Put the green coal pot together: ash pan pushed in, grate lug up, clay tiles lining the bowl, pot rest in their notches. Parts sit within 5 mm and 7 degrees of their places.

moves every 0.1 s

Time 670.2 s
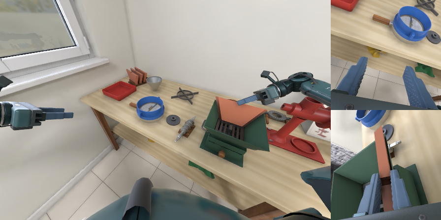C540 R585578356417555511544551574016e625544275 L407570329543559568588490453056e366558221 E490540

R501499500 L517495478499507498500e500498486
R505491500 L524496466500510497500e506518482
R508482500 L526498459501512495500
R509473500 L525502454502512495500
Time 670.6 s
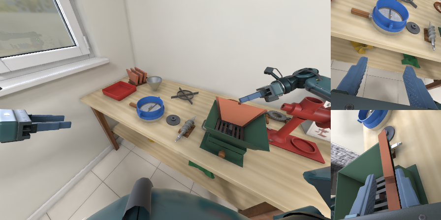C540 R587573356417556511544551574030e625544275 L416568314555556562580486441056e368564215 E490540

R511469499 L523505453504512495500
R510469502502504498500 L518506460504510496500
R508473507504509496500 L512506471503507497500
R505482510506512494500 L507504484502504498500
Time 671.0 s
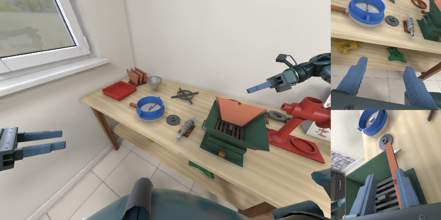C540 R591561358421558519551546572030e626541274 L423570299565550558572486432056e378581205 E490540

R503493512507514494500
R501500510507512495500 L501500499500501500500
R500502507505509496500 L500500500
R500502504502505498500
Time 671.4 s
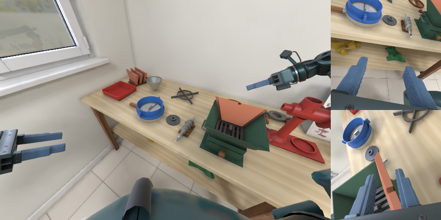C540 R591561361429561536565536567030e628540268 L423570299566549557571486431056e380583204 E490540

hold
hold
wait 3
R500501500
R501501500
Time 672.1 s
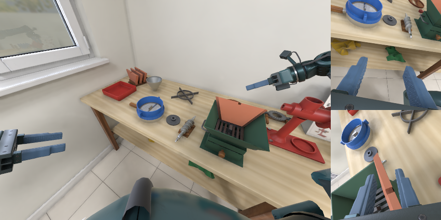C540 R592561361430561536566536566030e628540267 L423570299566549557571486431056e380583204 E490540

R501501500
hold
hold
hold
B503502502
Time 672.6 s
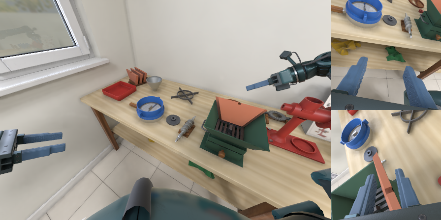C540 R592562361430561536565536566030e628540267 L423570299566549557571486431056e380583204 E490540

B510505507
B519509513
B528513519
B535518525
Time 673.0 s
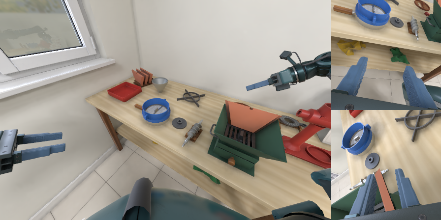C540 R592562361430561536565536566030e629540265 L423570299566549557571486431056e380583204 E490540

B542522530
B548525534
B554528537
B558531541
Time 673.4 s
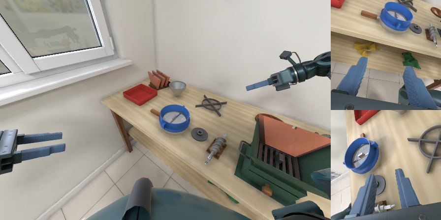C540 R592562361430561536565536566030e630540263 L423570299566549557571486431056e381583203 E490540

B561533543
B563533545
B564534545
B563534545
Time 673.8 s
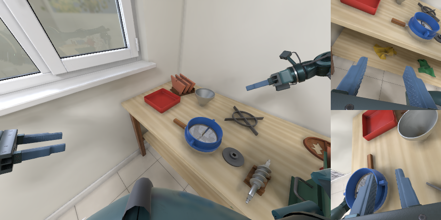C540 R592562361430561536565536566030e631540262 L423570299566549557571486431056e381583203 E490540

B562533544
B559531542
B556529539
B551527536
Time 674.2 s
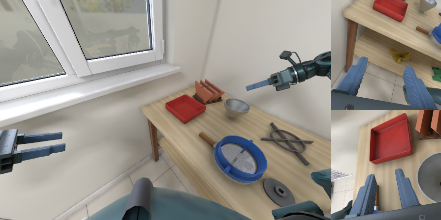C540 R592562361430561536565536566030e630540263 L423570299566549557571486431056e381583203 E490540

B545523532
B538520527
B531516522
B523512516
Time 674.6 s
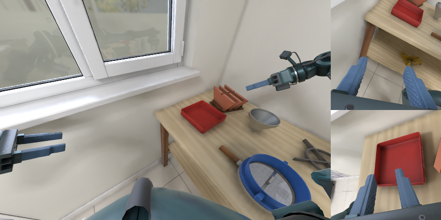C540 R592562361430561536565536566030e628540267 L423570299566549557571485431056e380583204 E490540

B514507510
B506503505
hold
hold
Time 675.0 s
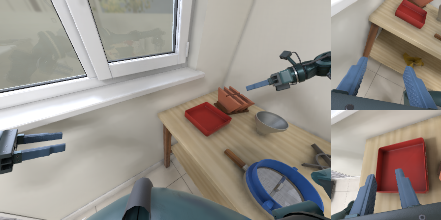C540 R592562361430561536565536566030e628540267 L423570299566549557571486431056e380583204 E490540

hold
hold
R505504509501503498500
R510509519503507496500
R515513530505511493500
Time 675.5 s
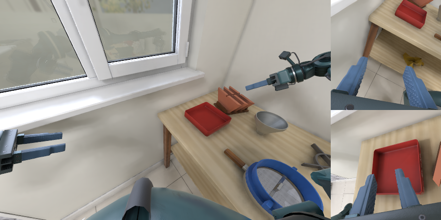C540 R594563365433562540569533564030e628540269 L423570299566549557571486431056e380583204 E490540

R519516537506514492500
R523516541506515491500
R525517541506516491500
R528517541506517491500
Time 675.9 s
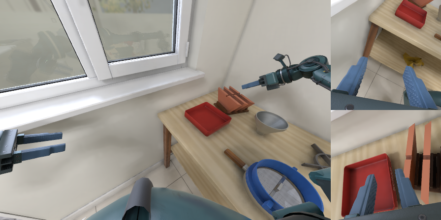C540 R603570381451565557584519550030e625542275 L423570299566549557571486431056e380583204 E490540

R530517539506517492500
R531518536505517492500
R530519532505516491500
R525517525504512492500
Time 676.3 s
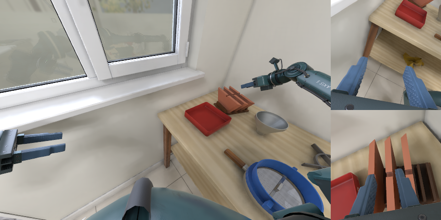C540 R613576394470565570594508533030e621545282 L423570299566549557571486431056e380583204 E490540

R519513517503509494500
R511507509
hold
R501499501500501500500
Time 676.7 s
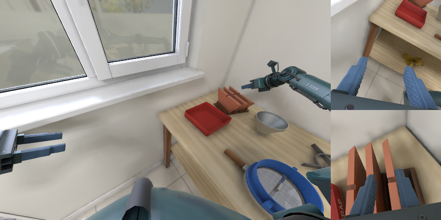C540 R620581401482565574597500523030e619546285 L423570299566549557571486431056e380583204 E490540

hold
hold
R501511503
R502522506501501499500
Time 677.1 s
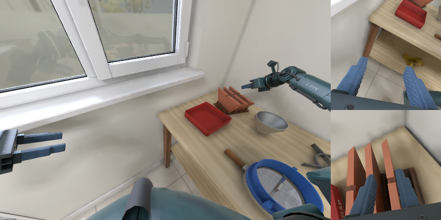C540 R620581401483565574598500522030e619546286 L423570299566549557571486431056e380583204 E490540

R501530510
R499530512
R498525510
R498519507
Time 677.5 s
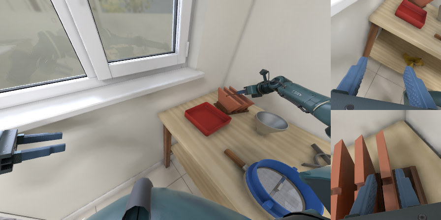C540 R620594405484564575598500521030e615551291 L423570299566549557571486431056e380583204 E490540

R500509503
R500503501
hold
R500500500500500500470
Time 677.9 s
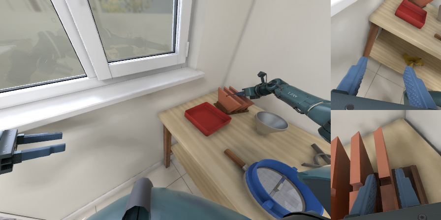C540 R620596406484564575598499521030e614552292 L423570299566549557571486431056e380583204 E490540

hold
hold
hold
hold
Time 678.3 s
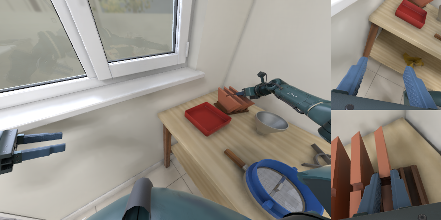C540 R620596406484564575598500521016e614552292 L423570299566549557571486431056e380583204 E490540

hold
R500498500
R500490500
R500480500500500500500
R500466501
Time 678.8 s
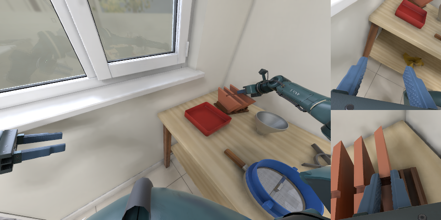C540 R620592406484565574598500521016e614551291 L423570299566549557571486431056e379583204 E490540

R500457500
R500452500
R499452499e503481498
R497454497501500501500e503482499
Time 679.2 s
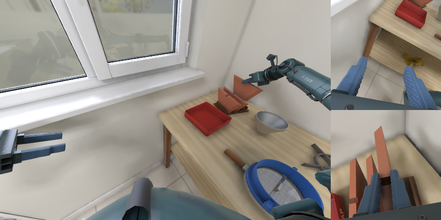C540 R620573406484565574598500521016e615544291 L423570299566549557571486431056e379583204 E490540

R493455494500499502500e504484497
R482458485499496505500e506487489
R471462475498494507500
R465466469497493509500
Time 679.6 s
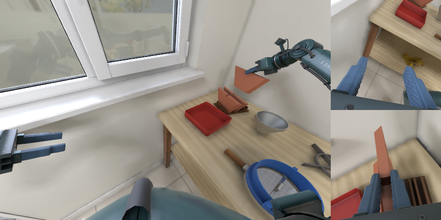C540 R611557399475565572596507527016e618538287 L423570299566549557571486431056e380583204 E490540

R463469467496493509500
R463472469496493509500
R466474471497494509500
R473479476498495507500
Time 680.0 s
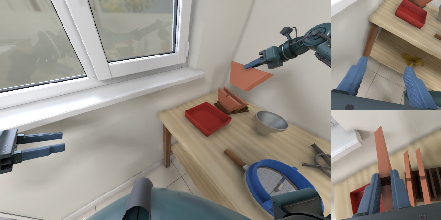C540 R597546386461565565592520534016e622537280 L423570299566549557571486431056e380583204 E490540

R480485483498496505500
R489492491499497503500
hold
hold
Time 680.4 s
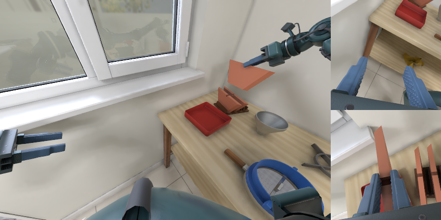C540 R593543383457565563590524537016e623536279 L423570299566549557571486431056e379583204 E490540

hold
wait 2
R499498499
hold
hold
